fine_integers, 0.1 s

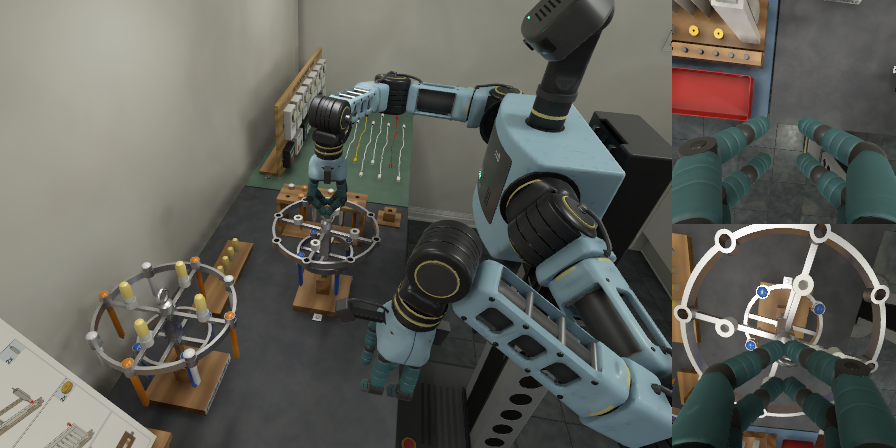R 453 5 306, 0 0 -100, -99 -15 0, 0, tips 19 -6 130, 19 7 130, -19 6 130, -19 -8 130. L 300 440 351, 20 1 -98, 10 -100 1, 23, tips 18 19 131, 19 -19 131, -19 -19 131, -19 20 131. Base. Camera 328 766 854, 10 -78 -61, -99 -17 4
45324,498,30623,23770,-20453,1,0,1865,-618,13037,1857,709,13023,-1857,555,13032,-1857,-755,13035,29988,43998,35114,-31217,-1545,-3125,2262,1826,1942,13078,1857,-1941,13053,-1857,-1928,13060,-1857,1961,13068,0,0,0

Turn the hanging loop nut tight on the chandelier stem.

45341,510,30670,29225,-11342,22,0,1865,-437,12956,1857,446,12880,-1857,177,12896,-1857,-491,12924,29960,44016,35114,-31215,-1547,-3129,2307,1824,1957,13081,1857,-1931,13059,-1857,-1965,13030,-1857,1970,13063,2,2,-1
